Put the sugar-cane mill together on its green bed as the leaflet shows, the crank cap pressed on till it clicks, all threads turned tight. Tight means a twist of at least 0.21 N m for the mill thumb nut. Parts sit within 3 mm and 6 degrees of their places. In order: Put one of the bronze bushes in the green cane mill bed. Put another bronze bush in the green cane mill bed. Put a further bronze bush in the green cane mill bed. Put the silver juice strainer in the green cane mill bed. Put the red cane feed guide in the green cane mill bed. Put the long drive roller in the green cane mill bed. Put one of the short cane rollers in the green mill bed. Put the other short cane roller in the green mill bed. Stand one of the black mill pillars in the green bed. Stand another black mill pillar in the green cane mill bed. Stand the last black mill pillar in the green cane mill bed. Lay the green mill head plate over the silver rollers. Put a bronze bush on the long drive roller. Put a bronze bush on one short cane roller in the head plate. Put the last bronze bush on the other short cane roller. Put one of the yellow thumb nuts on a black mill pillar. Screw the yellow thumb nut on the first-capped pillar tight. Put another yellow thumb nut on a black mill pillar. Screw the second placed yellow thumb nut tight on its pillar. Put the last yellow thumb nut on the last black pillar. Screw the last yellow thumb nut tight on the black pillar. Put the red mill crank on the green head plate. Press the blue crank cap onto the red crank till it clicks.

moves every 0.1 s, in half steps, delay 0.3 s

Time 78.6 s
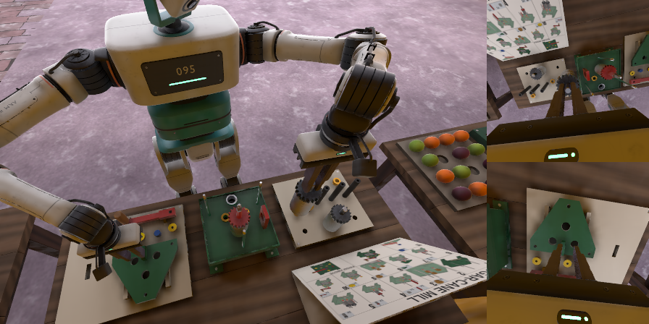C553 R424674288500600500403500475028e357589318 L539610313500600501402500480015e572562377

L406442507500498500500e445442478
L406442507e443448481
L406444509498498501500e443458479
L404448510e438464478
L406460509500498500500e436470479
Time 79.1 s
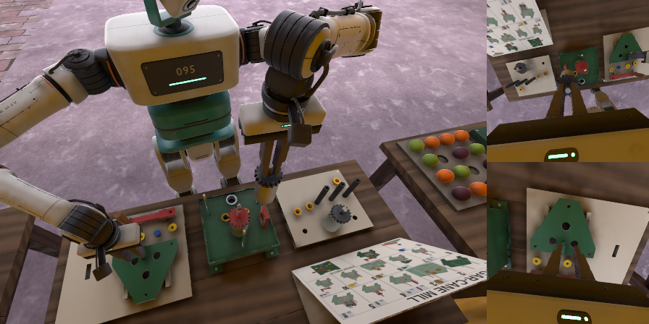C553 R424674288500600500403500475028e357590318 L513596315500600501402500478015e559549371

L424506506500498500500e458492480
L447554505498496501500e486516482
L476588504e510534484
L494590502e517538486
L503570501e514530491
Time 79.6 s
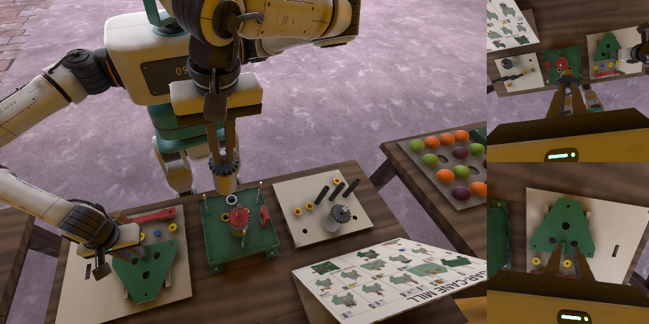C553 R424674288500600500403500475028e357590318 L490598317500600499403500475015e547545365

L503544501e507516496
L501518502
L499504503
hold
L501494502
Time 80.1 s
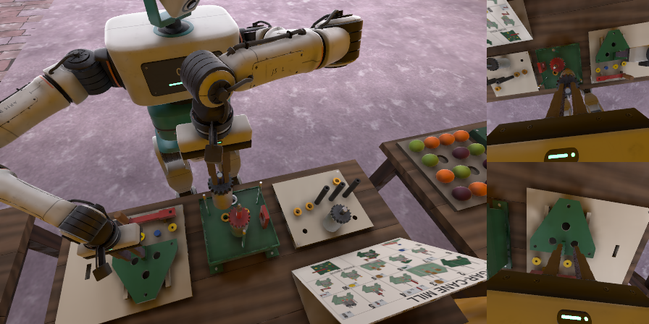C553 R424674288500600500403500475028e357590318 L490613317500600500403500475015e550552362

hold
hold
L502510499502498499500
L502528499
L503548501
L501558502
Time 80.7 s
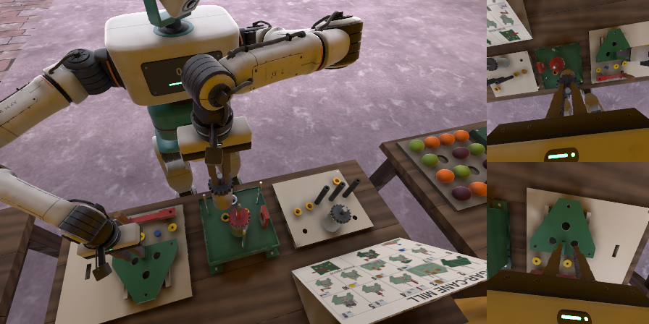C553 R424674288500600500403500475028e357590318 L490615317500600501403500474015e550553362

L501566504
L501566502
L500556500e499524492
L500542500e498516494
L500524500e499510496
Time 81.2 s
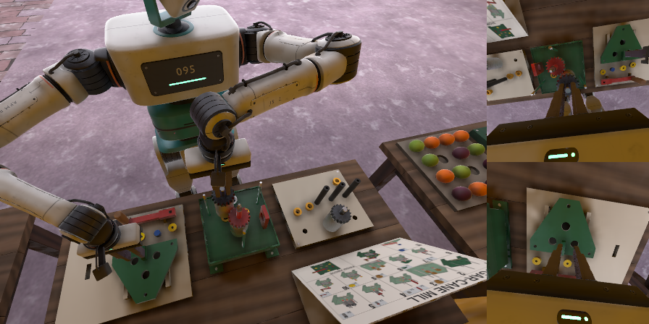C553 R424674288500600500403500475028e357590318 L491633317500600501403500474015e552562360

L499514503e499508496
L499514503e499508496
L501516502e499506498
R500500500 L501508502
hold
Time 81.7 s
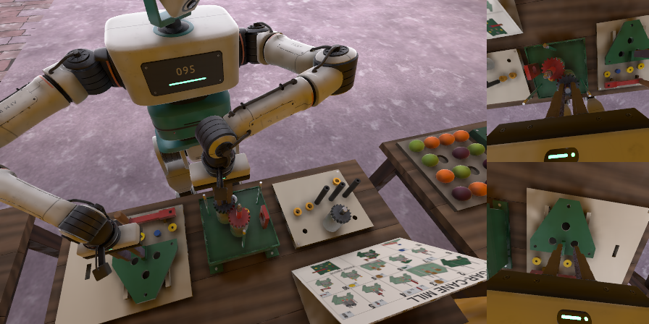C553 R424674288500600500403500475028e357589318 L491642317500600501403500474015e552566359

hold
hold
L500500500500502500514
hold
hold
hold
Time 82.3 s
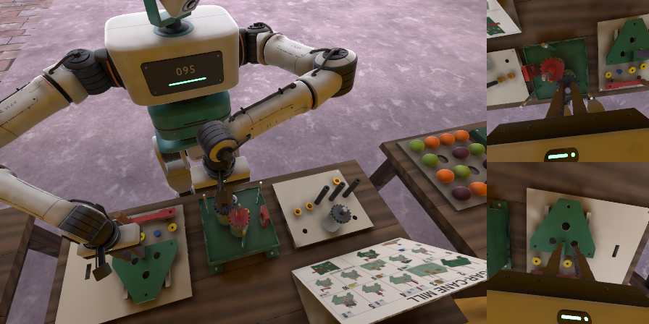C553 R424674288500600500403500475028e357590318 L491644317500600501403500475015e553566358

hold
L501502502
L501492502
L500472500
L500446500
